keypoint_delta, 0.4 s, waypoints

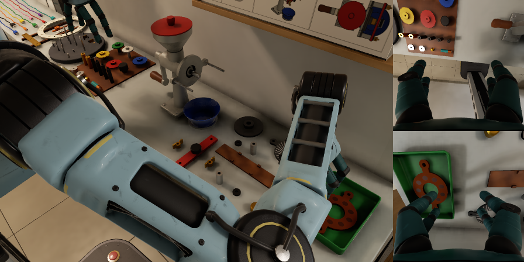R 199 540 409, 9 100 0, -68 6 73, 75, tips 19 -45 131, 19 45 131, -19 45 131, -19 -45 131. L -334 372 831, 0 100 0, 76 0 -65, 112, tips 19 66 131, 19 -66 131, -19 -66 131, -19 66 131. Base. Camera 595, -6 69 72, 100 8 0

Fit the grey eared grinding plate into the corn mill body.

R493521595492504496487499504t500500500m500500500r500500500 L500500501500501499500501499 B500500500
